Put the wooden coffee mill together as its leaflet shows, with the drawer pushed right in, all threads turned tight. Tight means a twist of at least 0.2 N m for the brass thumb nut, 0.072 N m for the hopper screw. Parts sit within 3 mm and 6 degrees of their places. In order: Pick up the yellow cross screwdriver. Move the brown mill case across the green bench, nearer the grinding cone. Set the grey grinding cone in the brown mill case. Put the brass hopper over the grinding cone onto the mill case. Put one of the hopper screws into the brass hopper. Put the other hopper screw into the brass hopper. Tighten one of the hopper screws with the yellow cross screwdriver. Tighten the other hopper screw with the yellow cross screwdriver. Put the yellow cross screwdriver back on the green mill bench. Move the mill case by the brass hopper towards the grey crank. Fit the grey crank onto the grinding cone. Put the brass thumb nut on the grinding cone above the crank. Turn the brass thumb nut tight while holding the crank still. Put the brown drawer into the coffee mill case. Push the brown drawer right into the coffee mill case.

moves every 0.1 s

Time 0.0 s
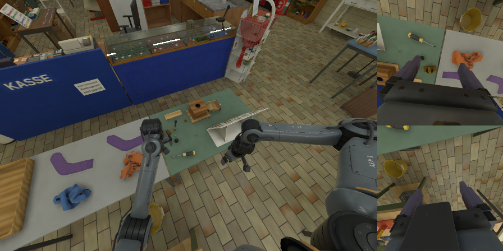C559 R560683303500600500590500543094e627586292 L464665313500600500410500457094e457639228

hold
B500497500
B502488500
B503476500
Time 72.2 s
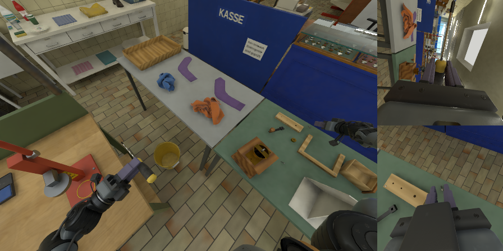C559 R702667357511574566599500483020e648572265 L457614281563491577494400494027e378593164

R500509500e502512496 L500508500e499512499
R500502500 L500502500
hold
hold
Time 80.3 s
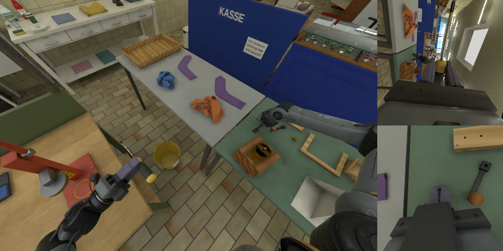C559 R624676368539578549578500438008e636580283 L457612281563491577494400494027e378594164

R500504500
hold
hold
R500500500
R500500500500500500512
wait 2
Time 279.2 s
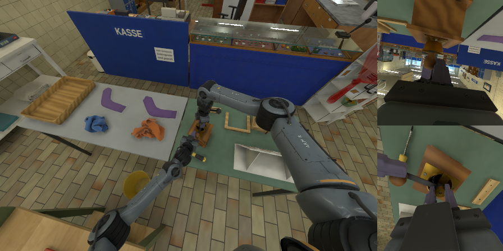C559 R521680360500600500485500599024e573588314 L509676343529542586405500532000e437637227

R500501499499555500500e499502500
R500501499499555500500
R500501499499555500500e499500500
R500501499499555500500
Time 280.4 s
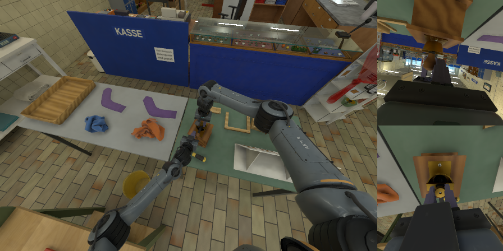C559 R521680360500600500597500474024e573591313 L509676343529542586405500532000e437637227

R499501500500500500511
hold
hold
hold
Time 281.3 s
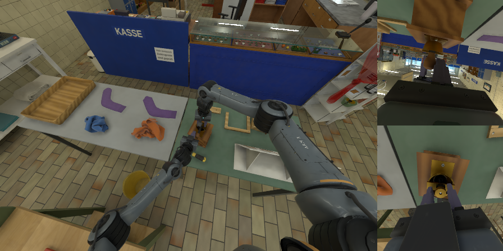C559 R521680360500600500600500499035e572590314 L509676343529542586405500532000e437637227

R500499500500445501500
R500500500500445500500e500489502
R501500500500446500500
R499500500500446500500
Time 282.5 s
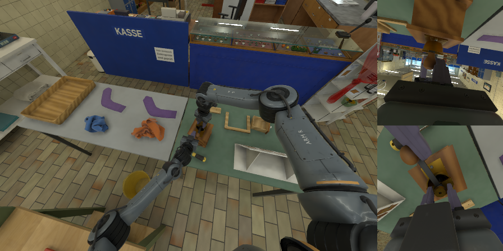C559 R521680360500600500418500557035e569576316 L509676343529542586405500532000e437637227

R500500500500446501500
R500500500500446500500
R500500499500445500500e497494500
R500499500500445501500e502500500
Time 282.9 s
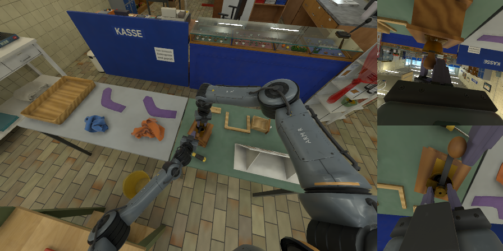C559 R521680360500600500403500477035e567572316 L509676343529542586405500532000e437637227

R501500500500445500500e500501501
R500500500501446500500e500499501
R499500500500445501500e500499501
R500500500500445500500e500501500
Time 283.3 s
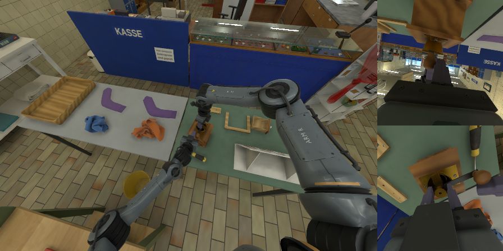C559 R521680360500600500453500412035e568572316 L509676343529542586405500532000e437637227

R500500500500446500500e499501501
R500500500500446500500e500501501
R500500500500445500500
R500500500500458501465e500496499
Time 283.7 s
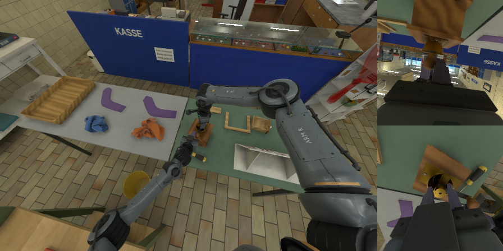C559 R521680360500600500534500406035e567571316 L509676343529542586405500532000e437637227

R500500501500480501500
hold
hold
hold
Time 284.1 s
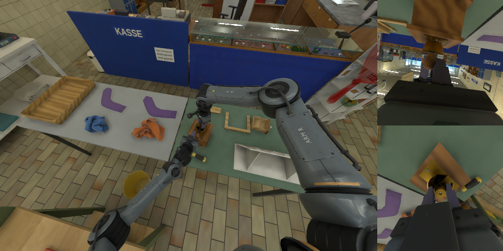C559 R521680360500600500550500414030e568572316 L509676343529542586405500532000e437637227

hold
hold
hold
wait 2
R499499500
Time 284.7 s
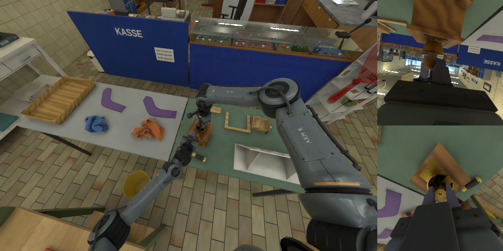C559 R521680360500600500550500414027e567572316 L509676343529542586405500532000e437637227

hold
R499501499
hold
hold
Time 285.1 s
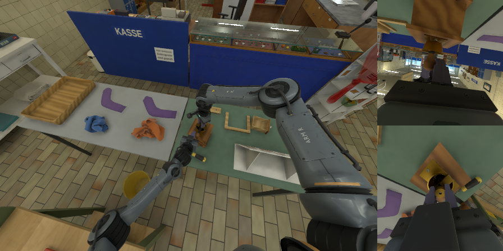C559 R521680360500600500550500414024e567571316 L509676343529542586405500532000e437637227

R499501500499523500500
R499501500499546500500
R499501500500554500500
R499501500500555500500
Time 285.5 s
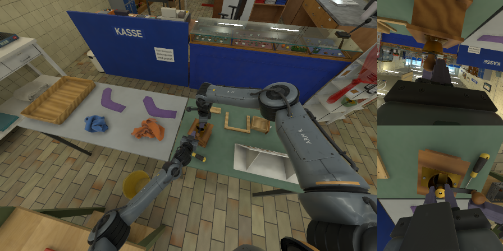C559 R521680360500600500488500401024e569575316 L509676343529542586405500532000e437637227

R499501500500555500500
R499501501500555501500
R499501501500555501500
R499501501500555501500
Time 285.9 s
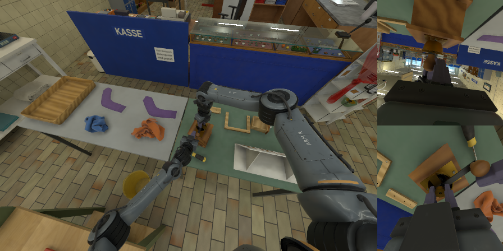C559 R521680360500600500418500442024e571580315 L509676343529542586405500532000e437637227

R499501501500555500500
R499501501500555500500
R499501501500555500500
R499501501500555501500
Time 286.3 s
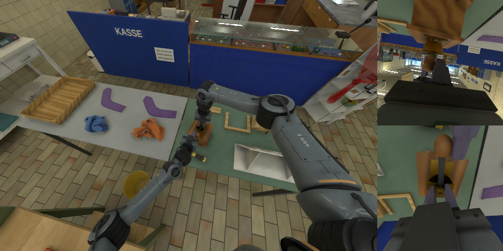C559 R521680360500600500402500522024e571585315 L509676343529542586405500532000e437637227

R499501501500555501500
R500501501500555500500e500506499
R500501501500556500500
R500501501500556500500e499503500
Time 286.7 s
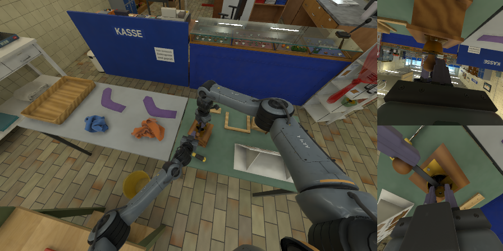C559 R521680360500600500451500587024e572589314 L509676343529542586405500532000e437637227

R500501501500555500500
R500501500500554500500e500500500
R500501500500554500500
R500501500500553500500e500500500
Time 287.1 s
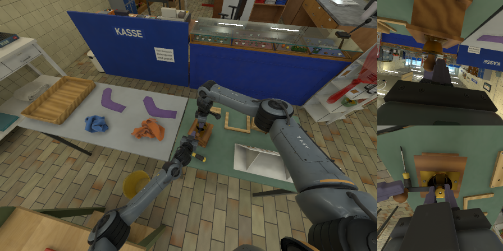C559 R521680360500600500521500598024e572589314 L509677343529542586405500532000e437637227

R500501500500546500500
R500501500500539500500e500501500
R500501500500536500500e499498501
R500501500500535500500
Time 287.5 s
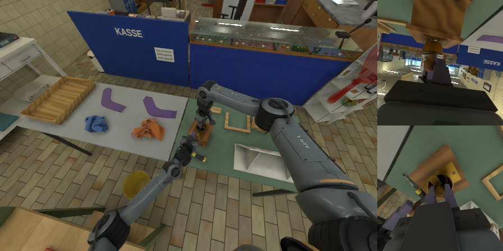C559 R521680360500600500575500566024e572589314 L509676343529542586405500532000e437637227

R500501500500535500500e500499500
R500501500500535500500
R500501500500535500500
R499501500500536500500
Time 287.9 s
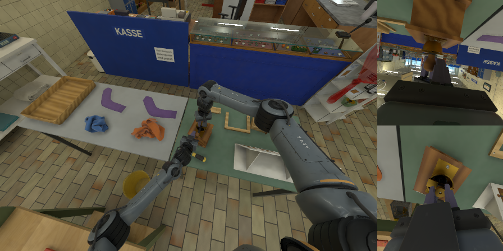C559 R521680360500600500599500512024e572590314 L508676344529542586405500531000e437637227

R499501500500536500500e499503499
R499501500500533500500
R499501500500521500500
R500500499500491500500 L500500500500500500500
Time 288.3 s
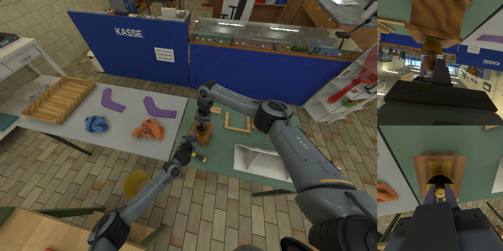C559 R521680360500600500598500479026e572591313 L508677344528542586405500531000e437637227

hold
hold
hold
hold
R500500500500500500510
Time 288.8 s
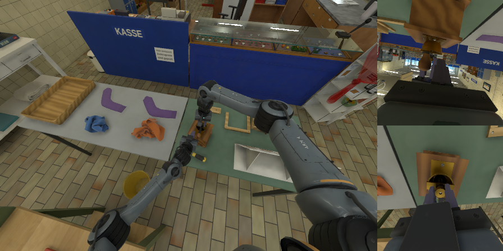C559 R521680360500600500599500489026e572591314 L508676344528542586405500531000e437636227

hold
hold
hold
hold
hold
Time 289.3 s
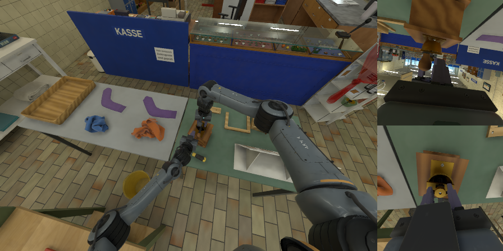C559 R521680360500600500599500489036e572591314 L508677344528542586405500531000e437636227

R500500500500491500500
R500500500500471500500
R500499500500456500500
R500499500500451500500
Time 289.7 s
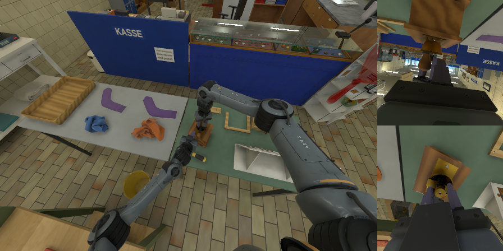C559 R521680360500600500596500528036e572589314 L508677344528542586405500531000e437636227

R500500500500449500500e501489501
R499500500500449500500
R499499500500449500500
R500500500500449500500
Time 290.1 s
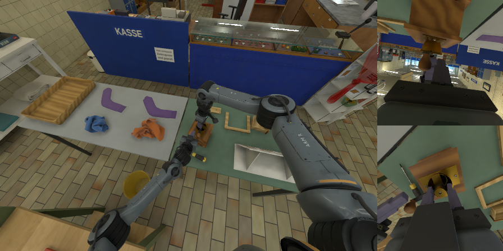C559 R521680360500600500548500588036e572585315 L508677344528542586405500531000e437636227

R501500500500450500500
R500500500500450500500e497487502
R499500500500449500500
R500499500500449500500
